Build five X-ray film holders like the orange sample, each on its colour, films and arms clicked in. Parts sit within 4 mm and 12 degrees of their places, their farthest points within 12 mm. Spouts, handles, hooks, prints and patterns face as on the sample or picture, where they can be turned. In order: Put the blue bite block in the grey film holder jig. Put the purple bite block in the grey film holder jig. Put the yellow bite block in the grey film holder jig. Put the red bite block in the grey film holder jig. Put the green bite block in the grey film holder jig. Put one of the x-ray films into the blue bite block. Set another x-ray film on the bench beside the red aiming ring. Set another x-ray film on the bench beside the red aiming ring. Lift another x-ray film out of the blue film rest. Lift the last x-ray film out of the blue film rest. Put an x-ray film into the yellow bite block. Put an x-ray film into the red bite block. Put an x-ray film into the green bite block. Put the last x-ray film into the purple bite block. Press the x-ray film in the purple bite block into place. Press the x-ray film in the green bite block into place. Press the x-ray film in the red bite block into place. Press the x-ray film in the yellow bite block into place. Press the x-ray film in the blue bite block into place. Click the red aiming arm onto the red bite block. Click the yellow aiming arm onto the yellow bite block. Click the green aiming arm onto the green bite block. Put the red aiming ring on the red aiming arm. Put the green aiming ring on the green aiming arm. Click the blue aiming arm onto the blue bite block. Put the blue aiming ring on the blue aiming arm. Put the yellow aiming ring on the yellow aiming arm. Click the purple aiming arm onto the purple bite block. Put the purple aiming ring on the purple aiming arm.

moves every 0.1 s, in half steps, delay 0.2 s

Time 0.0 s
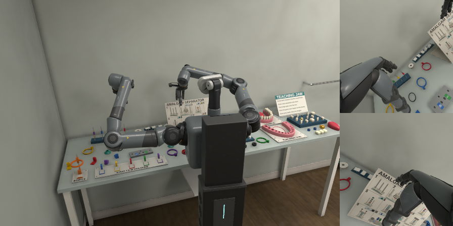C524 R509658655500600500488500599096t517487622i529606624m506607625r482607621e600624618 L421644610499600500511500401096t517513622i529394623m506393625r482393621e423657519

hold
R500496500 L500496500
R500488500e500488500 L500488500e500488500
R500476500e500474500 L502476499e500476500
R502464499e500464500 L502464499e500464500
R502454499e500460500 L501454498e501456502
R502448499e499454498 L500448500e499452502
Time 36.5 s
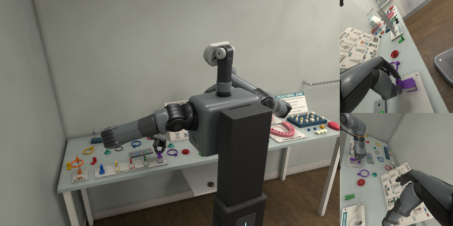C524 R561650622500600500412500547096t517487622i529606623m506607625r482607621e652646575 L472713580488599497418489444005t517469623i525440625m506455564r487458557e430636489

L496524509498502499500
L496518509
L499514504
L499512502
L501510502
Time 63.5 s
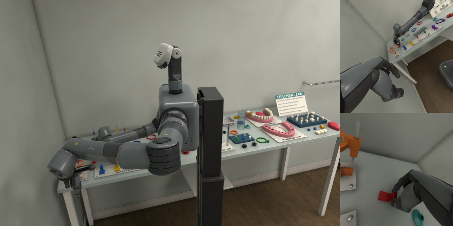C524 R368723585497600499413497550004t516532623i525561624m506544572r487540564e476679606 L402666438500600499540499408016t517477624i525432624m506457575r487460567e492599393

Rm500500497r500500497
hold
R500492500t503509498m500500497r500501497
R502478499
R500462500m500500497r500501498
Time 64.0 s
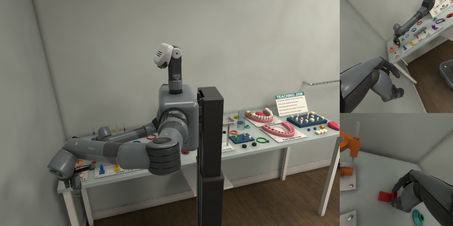C524 R368722585497600499413497550003t516532623i525561625m506544568r487540560e476679606 L402666438500600499540499408016t517477624i525432624m506457575r487460567e492599393

R496448501
R485438506501498498500
R470434512501496496500m500501498r500501499
R448442521498492494500e445472511
R423458529498488492500
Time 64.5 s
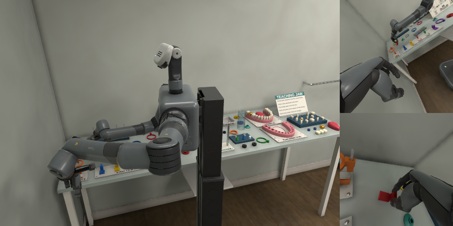C524 R366710586498600500413498549004t516532623i525561625m506544565r487541557e473678607 L402666438500600499540499408016t517477624i525432624m506457575r487460567e492599393

R404472535498484492500
R397486539498484492500
R408496534498486494500
R434498524499490496500
R461500515499494498500
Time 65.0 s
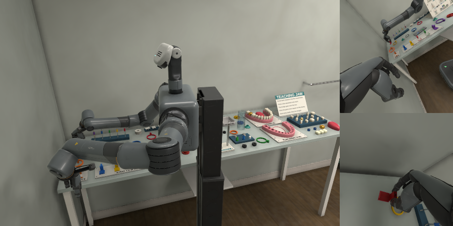C524 R343701594505600498408506538004t516532623i525561625m506545563r487542557e453667607 L402666438500600498540499408016t517477624i525432624m506457575r487460567e492599393

R475500509500496500500
R483500505500496500500
R488500503
hold
hold
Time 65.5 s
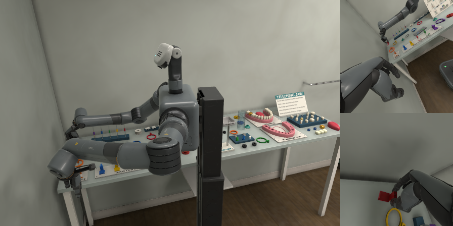C524 R334701598508600498406508533004t516532623i525561625m506545563r487542557e443660604 L402666438500600498540499408016t517477624i525432624m506457575r487460567e492599393

R500500500
hold
hold
hold
B498500501
B492500503
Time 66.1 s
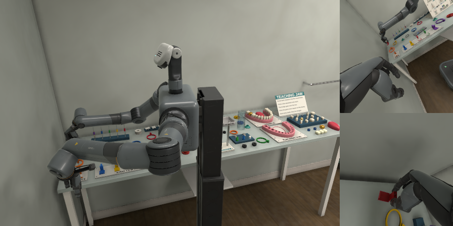C524 R334701598508600498406508533004t516532623i525561625m506545563r487542557e443660603 L402666438500600499540499408016t517477624i525432624m506457575r487460567e492599393

B483500506
B473500509
B465500512
B457499515
B450499518
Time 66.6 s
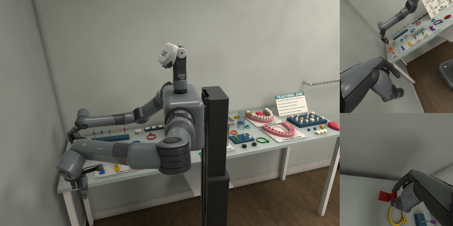C524 R340702595508600498405508531004t516532623i525561625m506545563r487542557e448660603 L411666436500600499542498409016t517477624i525432624m506457575r487460567e500599393

B444499518
B440499518
B436499520
L504498501 B432499522
R502498499 B431498522
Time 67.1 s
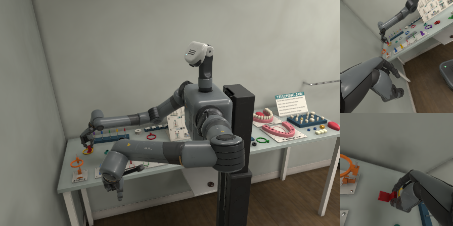C524 R366701585508600499403508524004t516532623i525561625m506545563r487542557e471660600 L447666432500600499548499412016t517477624i525432624m506457575r487460567e537599395

B431498523
B432498521
B434499519
B437499519
R499502504 L497500503 B442499518
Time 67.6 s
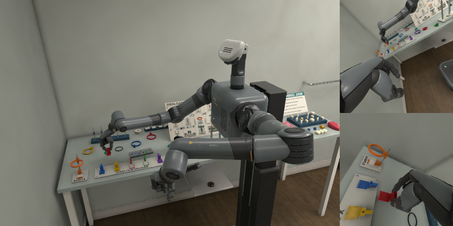C524 R398701575508600500402508516004t516532623i525561625m506545563r487542557e501660600 L493666430500600499555499417016t517477624i525432624m506457575r487460567e585599401

B448499517
B454499514
B461499512
R496504499 B469500509
Rt504509497i499490496r500501500 B478500506
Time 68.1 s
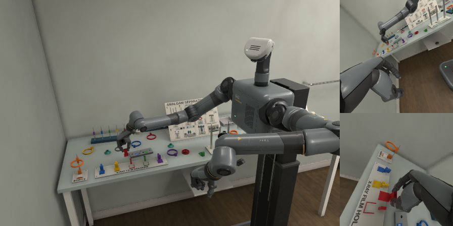C524 R424701571507600500401507510004t516532623i525561625m506545563r487542557e527660602 L528666431500600499560499420016t517477624i525432624m506457575r487460567e623599408

B487500504
hold
hold
hold
hold
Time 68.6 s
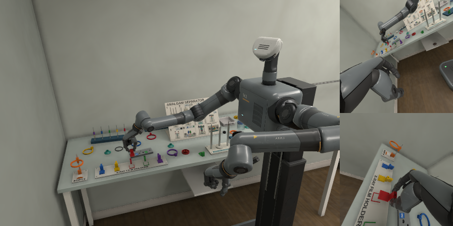C524 R432701570508600500401507508005t518531623i525560624m506545563r486543557e536660603 L538666432500600498562499421016t517477624i525432624m506457575r487460567e636599412

hold
R501514498
R498532494500498500500
R496536493t501510498i499491497
R496528495
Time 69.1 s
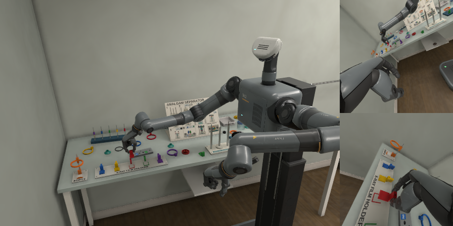C524 R431704569508600500401508508005t518531623i525560624m506545563r486543557e535660602 L538666432500600499562499421016t517477624i525432624m506457575r487460567e636599411

R499518496
R499510496
R499506498
R500504500
R500502500
